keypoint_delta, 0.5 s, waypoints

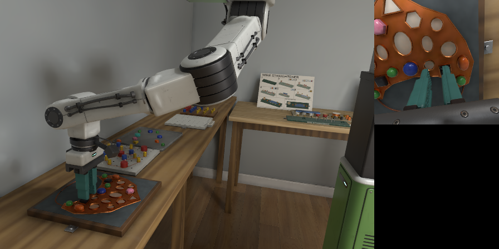R -246 386 680, 0 100 -1, -27 -1 -96, 22. Base. Camera 431, 1 27 96, 100 -5 0

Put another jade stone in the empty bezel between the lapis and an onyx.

R528469584501499505499499497 B500500500
